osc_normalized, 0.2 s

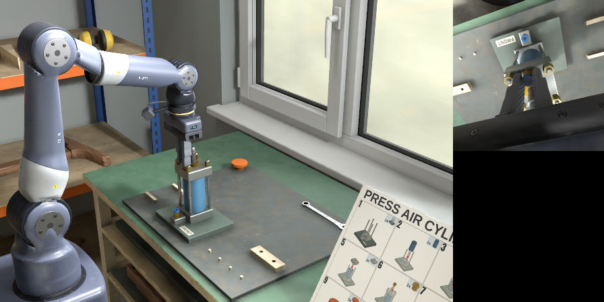R 447 27 202, 0 0 -100, 1 100 0, 14. Base. Camera -233 -1166 826, 52 76 -40, 82 -57 -2

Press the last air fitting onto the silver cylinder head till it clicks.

[0.001, 0.000, 0.009, 0.000, 0.000, 0.000, 0.99, 0.000, 0.000, 0.000]
